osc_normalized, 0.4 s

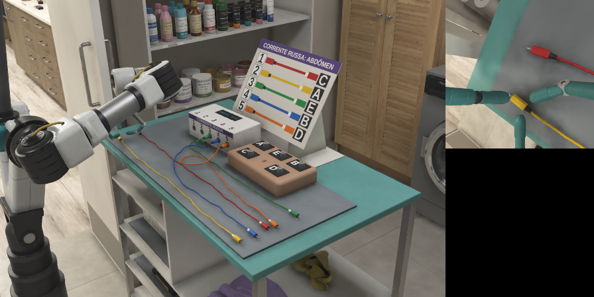R 469 331 19, 5 42 -91, -10 -90 -42, 29, tips 0 -21 168, 19 11 168, -18 11 168. Base. Camera -175 -1384 832, 49 75 -44, 83 -56 -4

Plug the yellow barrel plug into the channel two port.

[-0.050, 0.023, -0.086, 0.000, 0.000, 0.000, 0.66, 0.000, 0.000, 0.000, 0.000, 0.000, 0.000, 0.000, 0.000, 0.000, 0.000, 0.000, 0.000]
